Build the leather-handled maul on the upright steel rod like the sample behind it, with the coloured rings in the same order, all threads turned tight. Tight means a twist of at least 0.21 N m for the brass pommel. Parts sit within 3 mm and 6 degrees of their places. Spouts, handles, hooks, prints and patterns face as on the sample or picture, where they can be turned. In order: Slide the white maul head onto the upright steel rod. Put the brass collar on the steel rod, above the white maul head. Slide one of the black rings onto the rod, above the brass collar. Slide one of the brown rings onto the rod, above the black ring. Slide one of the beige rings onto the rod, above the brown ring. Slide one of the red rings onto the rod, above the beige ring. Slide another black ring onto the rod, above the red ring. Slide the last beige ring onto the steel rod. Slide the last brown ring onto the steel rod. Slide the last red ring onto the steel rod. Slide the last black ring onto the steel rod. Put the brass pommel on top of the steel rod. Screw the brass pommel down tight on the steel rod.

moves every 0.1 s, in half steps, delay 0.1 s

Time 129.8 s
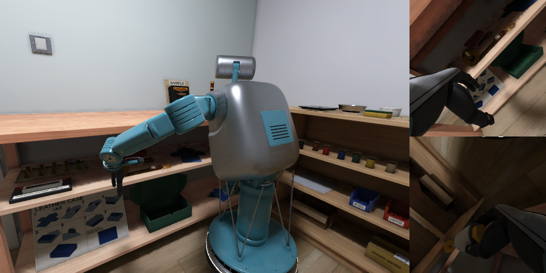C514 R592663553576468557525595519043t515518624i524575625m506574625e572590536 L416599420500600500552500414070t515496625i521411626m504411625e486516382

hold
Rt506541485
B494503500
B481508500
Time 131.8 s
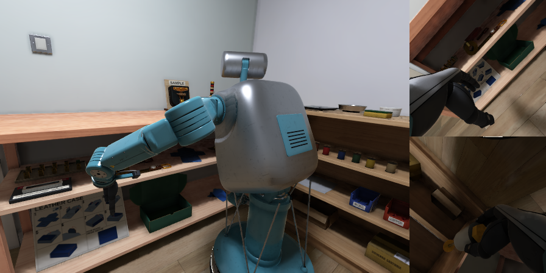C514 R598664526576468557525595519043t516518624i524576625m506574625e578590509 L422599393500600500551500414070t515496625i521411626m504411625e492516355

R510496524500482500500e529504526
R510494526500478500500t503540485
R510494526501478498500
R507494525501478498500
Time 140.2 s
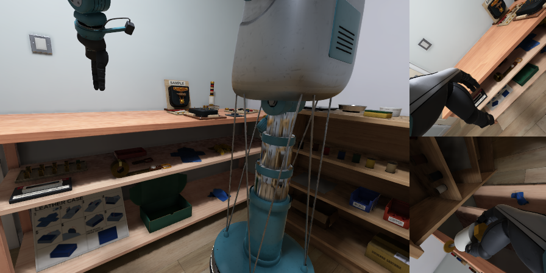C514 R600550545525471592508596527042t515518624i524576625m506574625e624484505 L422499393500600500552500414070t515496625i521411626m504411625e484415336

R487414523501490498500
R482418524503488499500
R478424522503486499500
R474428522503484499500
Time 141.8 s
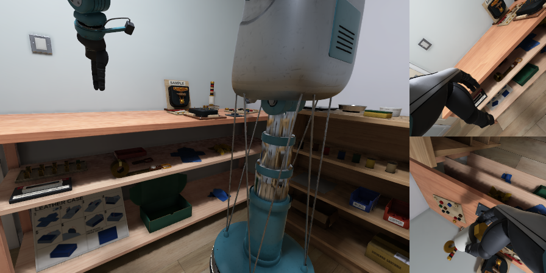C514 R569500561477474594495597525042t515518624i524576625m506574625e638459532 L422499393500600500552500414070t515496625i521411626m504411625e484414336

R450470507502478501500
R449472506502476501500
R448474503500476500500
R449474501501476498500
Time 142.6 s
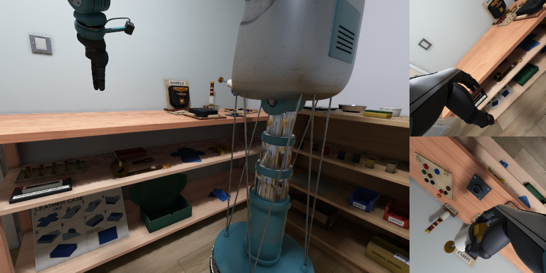C514 R546489562447475581487597521042t515518624i524576625m506574625e635452537 L422499393500600500552500414070t515496625i521411626m504411625e484414336

R449478492500476500500
R452480491500476500500
R451482489502474501500
R452486484502474501500e484484512
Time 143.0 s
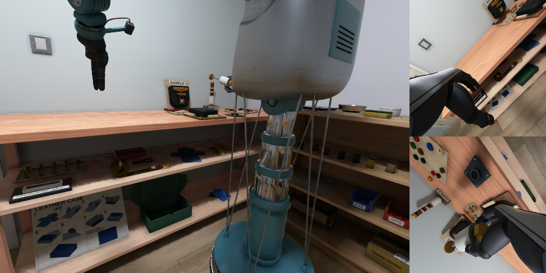C514 R535484560433476570484597518042t515518624i524576625m506574625e632449539 L422499393500600500552500414070t515496625i521411626m504411625e484414336

R452492480500476500500
R449498476500480500500
R448502471500482500500
R445506467500484500500
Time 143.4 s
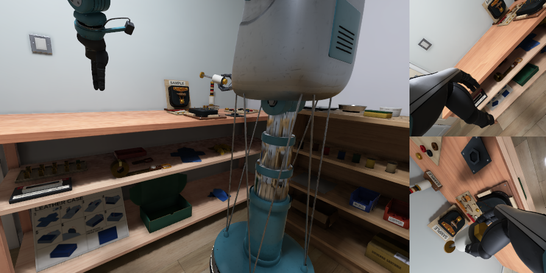C514 R524483556422476557481597515042t515518624i524576625m506574625e628447541 L422499393500600500552500414070t515496625i521411626m504411625e484415336

R443510463502486501500
R442512460502488501500 L500500500
R443518459500490500500
R445524460500492500500
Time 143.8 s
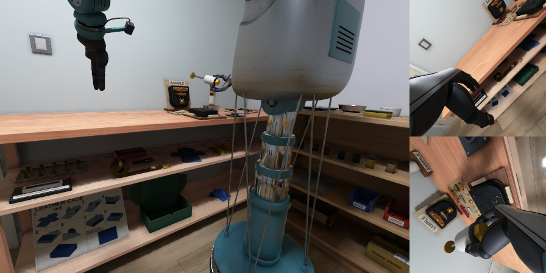C514 R511485548416476549480597513042t515518624i524576625m506574625e618450540 L422499393500600500552500414070t515496625i521411626m504411625e484414336

R458522469
R472516480
R487508490
hold
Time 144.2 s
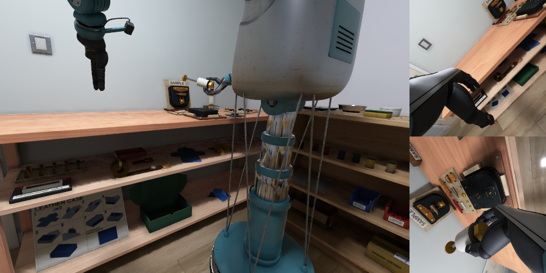C514 R502490541414477546480597512042t515518624i524576625m506574625e609455537 L422499393500600500552500414070t515496625i521411626m504411625e484414336

hold
hold
hold
R500496500
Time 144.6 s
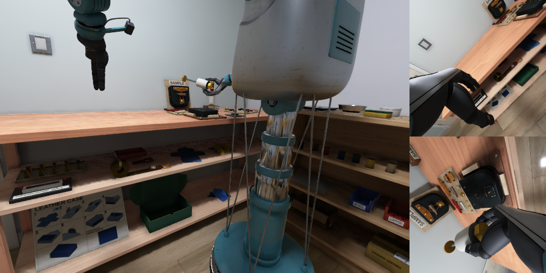C514 R501491541414477546480597512042t515518624i524576625m506574625e608455537 L422499393500600500552500414070t515496625i521411626m504411625e484414336

R500494500
R500496500499500502500
hold
R501498498501500503500
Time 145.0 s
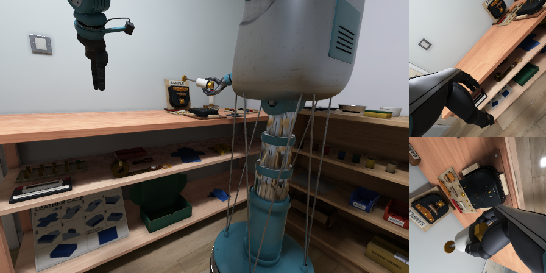C514 R501490541414477546480597511042t515518624i524576625m506574625e608455537 L422499393500600500552500414070t515496625i521411626m504411625e484414336

hold
B502497499
B506489496
B511479491
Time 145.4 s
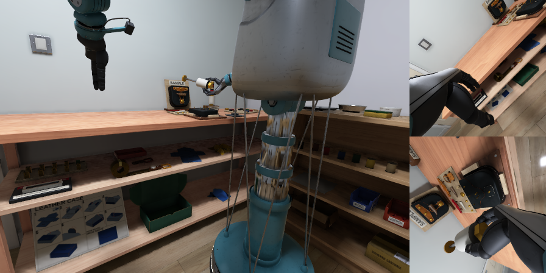C514 R502490541414477546480597511042t515518624i524576625m506574625e608455538 L422499393500600500551500414070t515496625i521411626m504411625e484415337

B516468486
B520459482
B523451479
B526447478
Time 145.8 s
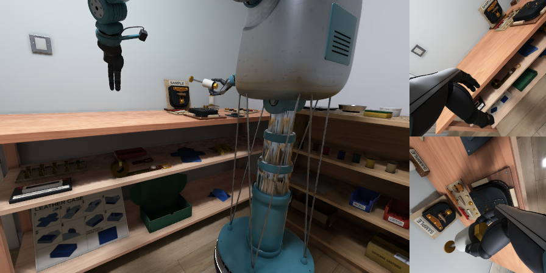C514 R513490557416477549480597512042t515518624i524576625m506574625e620455549 L428499413500600500548500412070t515496625i521411626m504411625e487415354

B527445477
B527445476
R498496499 B526447477
B523452479
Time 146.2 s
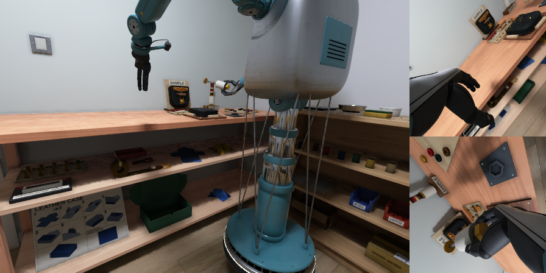C514 R536491585420477555481597513042t515518624i524576625m506574625e641455569 L440499448500600500541500409070t515496625i521411626m504411625e495415384

B520458482
B516467486
B511478491
B506489495
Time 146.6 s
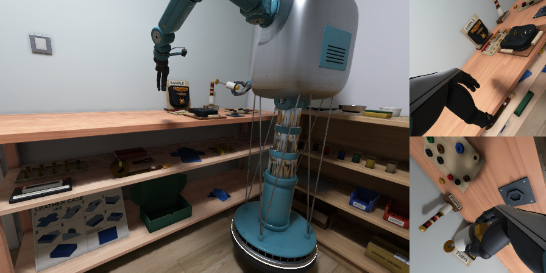C514 R555490606423477560482597514042t515518624i524576625m506574625e659455584 L452498474500600500536500407070t515496625i521411626m504411625e502414407

hold
hold
hold
hold
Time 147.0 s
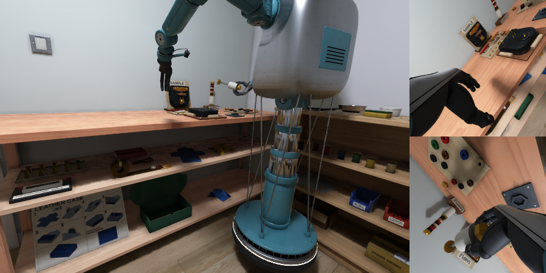C514 R557490608424477560482597515042t515518624i524576625m506574625e662455586 L453499478500600500535500406070t515496625i521411626m504411625e504414411

hold
hold
hold
hold
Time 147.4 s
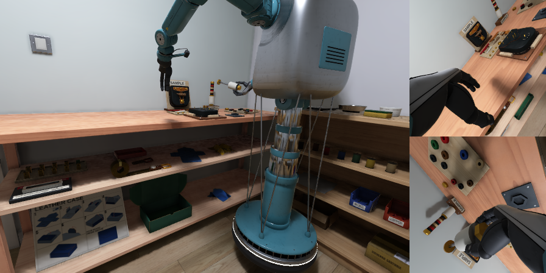C514 R557490609424477561482597515042t515518624i524576625m506574625e662455586 L453499478500600500535500406070t515496625i521411626m504411625e504414411

hold
hold
hold
hold
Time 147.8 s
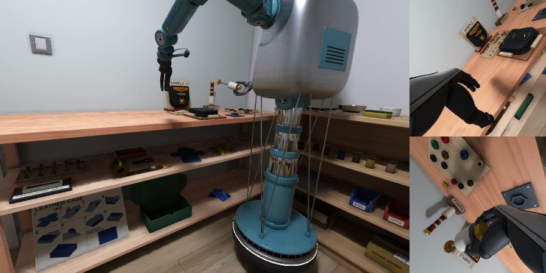C514 R557490609424477561482597515042t515518624i524576625m506574625e662455586 L453499478500600500535500406070t515496625i521411626m504411625e504414411

hold
hold
R496506495502498501500 L506496510t500502500i500497500m500497500
R494516490502496501500 L514492524t500503500i500496500m500496500
R492524486500494500500 L526486547499504497500t500503500
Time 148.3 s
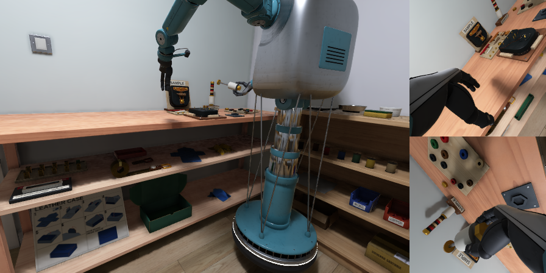C514 R557492608423477560482597515042t515518624i524576625m506574625e662455586 L454498479500600500536500407073t515497625i521409626m504409625e503414411

R488526484500490500500 L537480569500508496500
R489530482500488500500 L544476585499512493500
R487530481500488500500 L547474591499516493500
R487530481498488499500 L549474592500518491500
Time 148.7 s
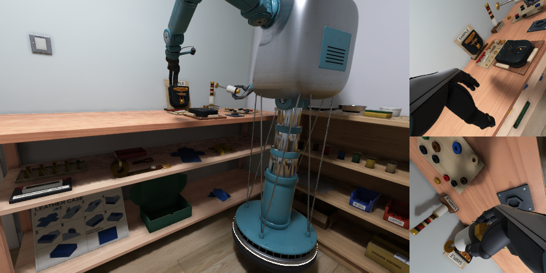C514 R555498604419478554482598513042t515518624i524576625m506574625e661458584 L462494495504600499529498404077t515499625i521407626m504407625e498410416

R487530481498488499500 L549474592500518488500
R489532482500490500500 L548472594500518488500
R489530482501490498500 L548474594500520491500
R490524485500492500500 L549478592500520491500
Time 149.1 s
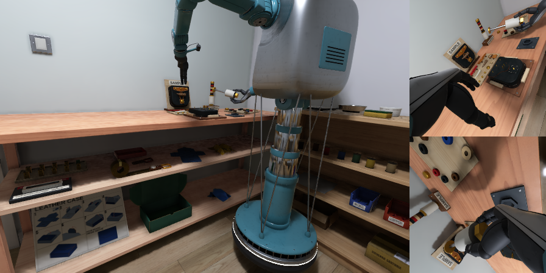C514 R552505600414480548482598510042t515518624i524576625m506574625e659460583 L473488515511599498515496401077t515499625i521407626m504407625e490412426

R492518489 L552482591500518488500
R497510494500498500500 L556488591500518488500
R498500499 L559494591500518491500
L559498591500520491500
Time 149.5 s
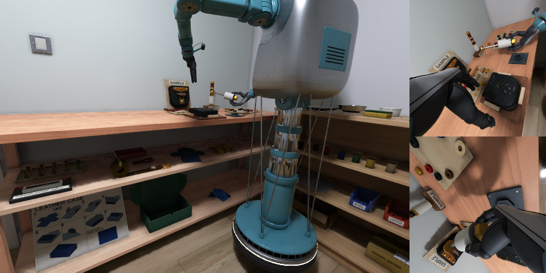C514 R550509598413481545483598509042t515518624i524576625m506574625e658463581 L485485535518598495501495400077t515499625i521407626m504407625e481417442

L557498590500520488500e478516596
L559498591500518488500e485514595
L559498591500518491500e493516602
R500498500501500503500 L560500589500518491500
